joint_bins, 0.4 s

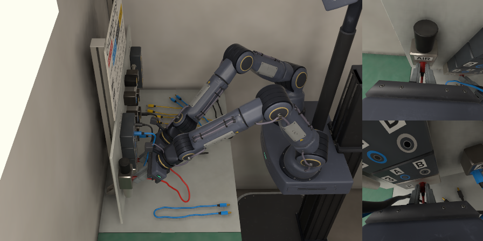R joints -36 66 -9 69 -74 21 102, 675 129 139, 73 18 -66, -2 -96 -29, 14. L joints -12 35 -27 84 13 15 -25, 680 301 239, 73 2 -69, -1 -100 -3, 12. Torso joints 570. Base. Camera 553 1254 1466, -2 -71 -71, -100 2 0

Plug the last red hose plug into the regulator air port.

127 127 127 130 127 128 130 67 128 127 128 129 128 127 128 57 128 128 128 128
